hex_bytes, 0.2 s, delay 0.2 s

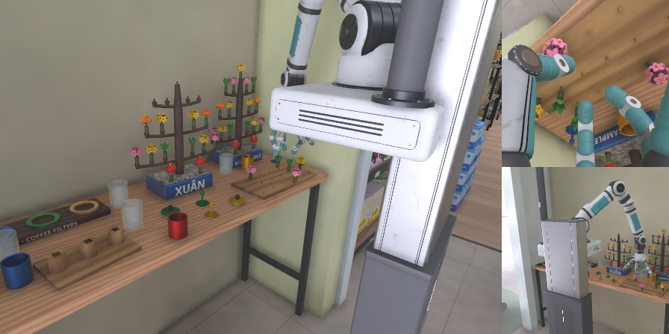R 152 353 1172, 0 100 0, -73 0 69, 44, tips 0 -30 146, 113 -36 129, 17 24 147, -17 24 147, -111 -36 131. Base. Camera 500, 2 34 94, 100 -5 0

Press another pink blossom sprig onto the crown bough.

77D7AB8C68007FC81BB9D800800800800800800800800800800800800800800800800800800
